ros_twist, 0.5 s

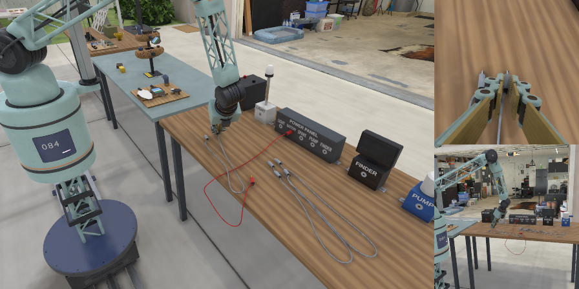R 299 656 53, -54 21 -82, 36 93 0, 11. Base. Camera 1209 24 742, -67 47 -57, 57 82 0

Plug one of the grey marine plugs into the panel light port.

twist: {linear: {x: 0.088, y: 0.112, z: 0.058}, angular: {x: 0.00, y: 0.00, z: -0.73}}
gripper: {position: 0.000}
cmd_vel: {linear: {x: 0.000, y: 0.000}, angular: {z: 0.000}}
